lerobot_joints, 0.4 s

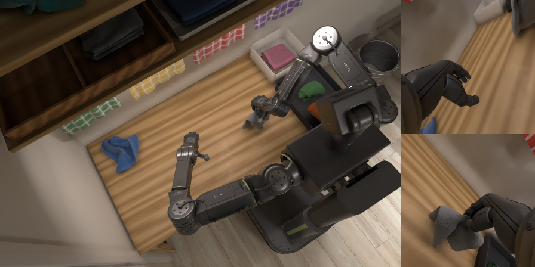R joints 100 10 -123 122 45 -75 122, 407 21 965, 0 -1 -100, 100 8 0, 0, tips 12 36 103, 18 48 106, 3 48 106, -11 41 102, -23 42 92. L joints 105 85 -138 114 -98 19 173, 431 332 931, 6 -4 -100, -82 57 -7, 42, tips 12 -12 104, 18 -67 105, 3 -67 105, -10 -67 102, -23 -69 92. Torso joints 803. Base. Camera -59 452 2288, 36 -11 -93, -52 -85 -10
{"right_j1.pos": 100.0, "right_j2.pos": 9.8, "right_j3.pos": -123.3, "right_j4.pos": 122.3, "right_j5.pos": 44.5, "right_j6.pos": -74.6, "right_j7.pos": 122.5, "right_grip.pos": 0, "right_thumb_x.pos": 11.5, "right_thumb_y.pos": 36.0, "right_thumb_z.pos": 103.0, "right_index_x.pos": 18.0, "right_index_y.pos": 48.0, "right_index_z.pos": 106.2, "right_middle_x.pos": 3.1, "right_middle_y.pos": 47.7, "right_middle_z.pos": 105.8, "right_ring_x.pos": -10.7, "right_ring_y.pos": 41.0, "right_ring_z.pos": 102.2, "right_little_x.pos": -22.9, "right_little_y.pos": 41.5, "right_little_z.pos": 91.7, "left_j1.pos": 105.5, "left_j2.pos": 84.5, "left_j3.pos": -138.2, "left_j4.pos": 114.2, "left_j5.pos": -98.4, "left_j6.pos": 18.8, "left_j7.pos": 173.5, "left_grip.pos": 53, "left_thumb_x.pos": 12.3, "left_thumb_y.pos": -12.0, "left_thumb_z.pos": 104.4, "left_index_x.pos": 17.8, "left_index_y.pos": -66.8, "left_index_z.pos": 105.5, "left_middle_x.pos": 3.4, "left_middle_y.pos": -67.1, "left_middle_z.pos": 105.1, "left_ring_x.pos": -10.4, "left_ring_y.pos": -67.2, "left_ring_z.pos": 102.3, "left_little_x.pos": -23.0, "left_little_y.pos": -69.0, "left_little_z.pos": 91.6, "t1.pos": 802.5, "forward.pos": 0.0, "left.pos": 0.0, "turn_left.pos": 0.0}

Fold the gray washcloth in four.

{"right_j1.pos": 97.0, "right_j2.pos": 9.1, "right_j3.pos": -125.0, "right_j4.pos": 119.0, "right_j5.pos": 41.7, "right_j6.pos": -73.3, "right_j7.pos": 122.4, "right_grip.pos": 0, "right_thumb_x.pos": 16.8, "right_thumb_y.pos": 63.1, "right_thumb_z.pos": 87.5, "right_index_x.pos": 16.3, "right_index_y.pos": 26.8, "right_index_z.pos": 96.2, "right_middle_x.pos": 4.4, "right_middle_y.pos": 37.9, "right_middle_z.pos": 100.4, "right_ring_x.pos": -10.4, "right_ring_y.pos": 40.2, "right_ring_z.pos": 102.6, "right_little_x.pos": -22.9, "right_little_y.pos": 41.5, "right_little_z.pos": 91.7, "left_j1.pos": 105.5, "left_j2.pos": 84.5, "left_j3.pos": -138.2, "left_j4.pos": 114.2, "left_j5.pos": -98.3, "left_j6.pos": 18.8, "left_j7.pos": 173.4, "left_grip.pos": 53, "left_thumb_x.pos": 12.4, "left_thumb_y.pos": -11.7, "left_thumb_z.pos": 104.5, "left_index_x.pos": 17.8, "left_index_y.pos": -66.9, "left_index_z.pos": 105.7, "left_middle_x.pos": 3.3, "left_middle_y.pos": -67.2, "left_middle_z.pos": 105.1, "left_ring_x.pos": -10.5, "left_ring_y.pos": -67.7, "left_ring_z.pos": 102.3, "left_little_x.pos": -23.1, "left_little_y.pos": -69.0, "left_little_z.pos": 91.4, "t1.pos": 802.5, "forward.pos": 0.0, "left.pos": 0.0, "turn_left.pos": 0.0}
